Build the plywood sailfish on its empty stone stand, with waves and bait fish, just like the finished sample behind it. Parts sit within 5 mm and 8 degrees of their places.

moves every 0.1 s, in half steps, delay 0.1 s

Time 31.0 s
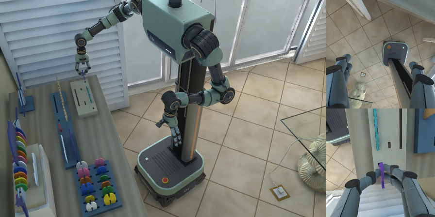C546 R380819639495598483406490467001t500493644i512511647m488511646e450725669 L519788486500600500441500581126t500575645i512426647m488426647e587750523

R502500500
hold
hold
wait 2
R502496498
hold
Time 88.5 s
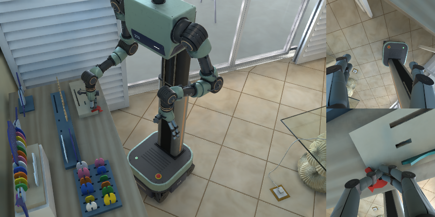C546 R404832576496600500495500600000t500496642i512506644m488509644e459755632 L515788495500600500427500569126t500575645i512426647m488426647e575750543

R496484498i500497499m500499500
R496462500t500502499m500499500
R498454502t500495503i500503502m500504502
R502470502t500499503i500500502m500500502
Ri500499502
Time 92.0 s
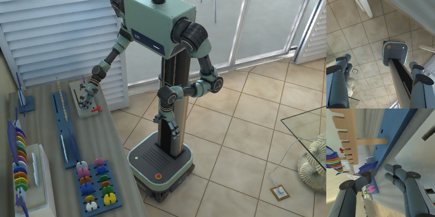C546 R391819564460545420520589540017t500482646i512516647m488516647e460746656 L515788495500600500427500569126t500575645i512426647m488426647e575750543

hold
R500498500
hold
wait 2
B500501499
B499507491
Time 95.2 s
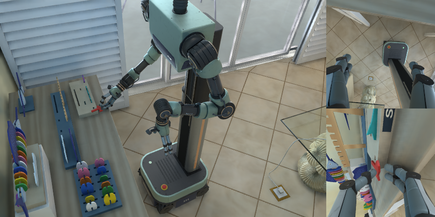C546 R417834581432542440531591528017t500482646i512516647m488516647e509751633 L509788474500600500456500590126t500575645i512426647m488426647e582750498

hold
hold
R500500504
R498500504
hold
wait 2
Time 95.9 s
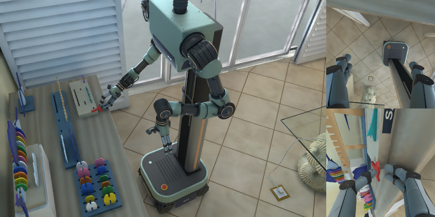C546 R417834581432542440531591528017t500482646i512516647m488516647e508751633 L509788474500600500456500590126t500575645i512426647m488426647e582750498

R496498494
R490498488
R486498484
R486500486500502498500
R488500486
R490500486
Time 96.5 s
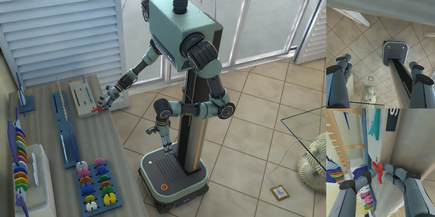C546 R414834578432543441532590528017t500482646i512516647m488516647e507752631 L509788474500600500456500590126t500575645i512426647m488426647e582750498

R494498490
R498500498
hold
hold
Rt500510499i500495500m500495500
Rt500516496
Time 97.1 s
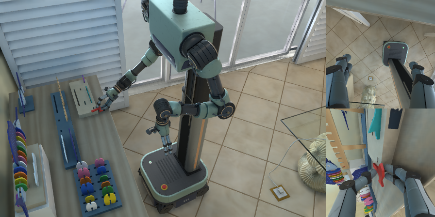C546 R413834577432543441533590528017t500483646i512516647m488516647e506753630 L509788474500600500456500590126t500575645i512426647m488426647e582750498

hold
Rt500510496
Rt500513494i500496500m500495499
Rt500514493i500494499m500492498
R502500500i500492498m500489497
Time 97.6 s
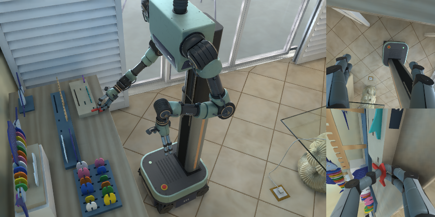C546 R413833577432542440532591528003t500495643i512514648m488515648e506753630 L509788474500600500456500590126t500575645i512426647m488426647e582750498

Ri500489497m500487495
Ri500487495m500484493
Ri500486493
hold
hold
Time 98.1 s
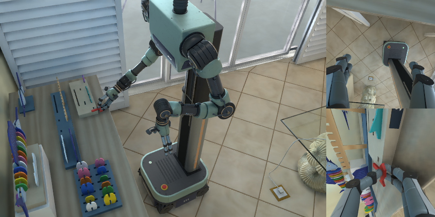C546 R413833577432542440532591528000t500495643i512512647m488512647e506753630 L509788474500600500456500590126t500575645i512426647m488426647e582750498

R502474502
R502448502
R500432500
R500436500
R500458500
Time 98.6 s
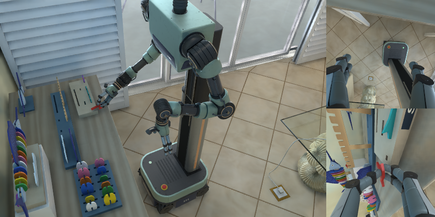C546 R413823577432543441533590528000t500494644i512512647m488512647e511750636 L509788474500600500456500590126t500575645i512426647m488426647e582750498

hold
R500496498
hold
R500498500500498500500
R498496500504486498500
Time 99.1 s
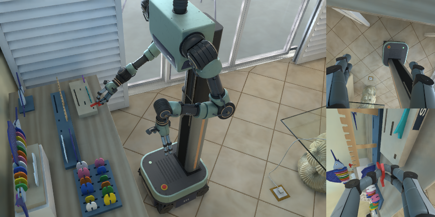C546 R413820577432543441533590528000t500494644i512512647m488512647e512749637 L509788474500600500456500590126t500575645i512426647m488426647e582750498

R496494500510472494500
R494494500516462492500
R492494502522450488500
R490494502526442486500
R488492502530436487500
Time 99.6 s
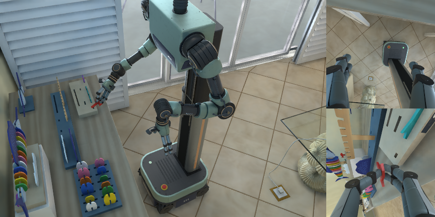C546 R412819576456555429526584548000t500494644i512512646m488512647e499747645 L509788474500600500456500590126t500575645i512426647m488426647e582750498

R488494500532436487500
R488492498532436489500
R490492498532436493500
R492490498532434497500
R494492496532434499500
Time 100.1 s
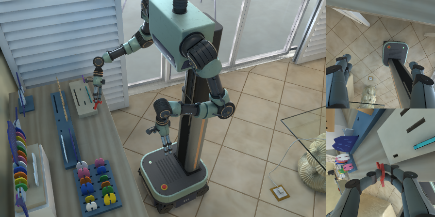C546 R410818576501577436497564576000t500494644i512512646m488512647e478748638 L509788474500600500456500590126t500575645i512426647m488426647e582750498

R494490494532434503500
R496492494532434507500
R496492494530434511500
R496492494528436514500
R498490494528436518500
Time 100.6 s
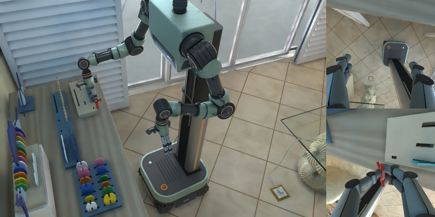C546 R408817576525591467448541575000t500494644i512512646m488512647e467750620 L509788474500600500456500590126t500575645i512426647m488426647e582750498

R498492494526436520500
R498494496524436522500
R498494496520436524500
R498494498516436528500
R500494498513436530500
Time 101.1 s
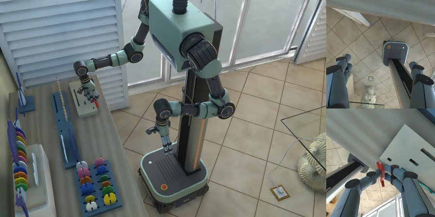C546 R407816575515599499409514539000t500494644i512512646m488512647e472753607 L509788473500600500456500590126t500575645i512426647m488426647e582750498

R502494500511436532500
R500494500507436532500
R500496500505436532500
R500496500505440530500
R500496502506446526500
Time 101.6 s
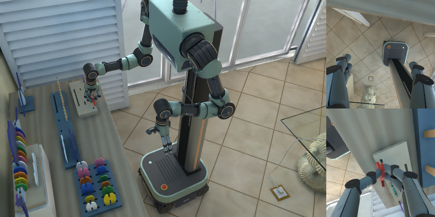C546 R406815575484598507402486483000t500494644i512512646m488512647e488756607 L509788473500600500456500590126t500575645i512426647m488426647e582750498

R498496502504458520500
R500498502502476512500
hold
R502498500
hold
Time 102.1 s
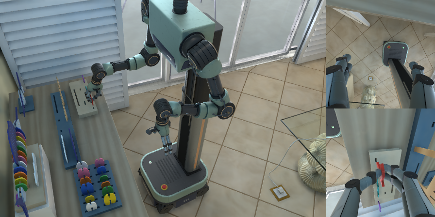C546 R405814575471596504412475460000t500494644i512512646m488512647e493757608 L509788473500600500456500590126t500575645i512426647m488426647e582750498

hold
R502522502
R502542502498500500500
R502534502
hold
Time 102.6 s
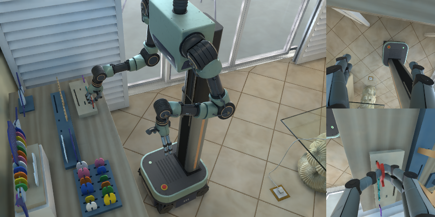C546 R405820575472596503412475460000t500494644i512512646m488512647e493757608 L509788473500600500456500590126t500575645i512426647m488426647e582750498

hold
R502498500
hold
R504500500
R502502500
R502506500
R502510502
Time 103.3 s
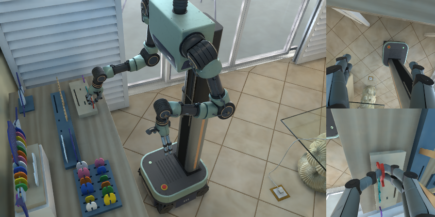C546 R405821575471596503412475460000t500494644i512512646m488512647e493757608 L509788473500600500456500590126t500575645i512426647m488426647e582750498

R502508502
hold
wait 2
R502502502
R502500504
hold
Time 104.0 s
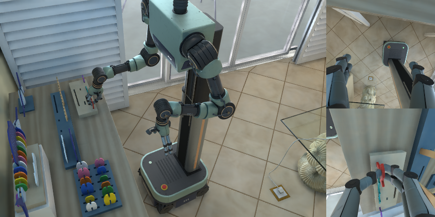C546 R405821575471596503412475461000t500494644i512512646m488512647e493757608 L509788473500600500456500590126t500575645i512426647m488426647e582750498

hold
R502504504
R502506504
R502508502
R502510502
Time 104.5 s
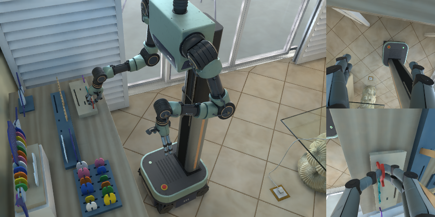C546 R405821575471596503412474461000t500495643i512512646m488512647e493757609 L509788473500600500456500590126t500575645i512426647m488426647e582750498

R502510502
hold
Ri500499500m500499499
Ri500498500m500498499
Ri500496501m500496499
